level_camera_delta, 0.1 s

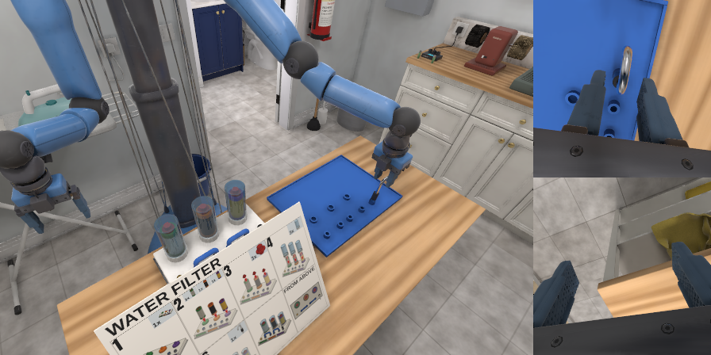R -504 579 436, 0 100 0, 88 0 47, 94. L 381 613 631, 11 99 9, 60 1 -80, 34. Base. Camera 727, 1 70 72, 100 -2 0

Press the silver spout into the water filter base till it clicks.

R500500500 L498515499500499499500 B500500500
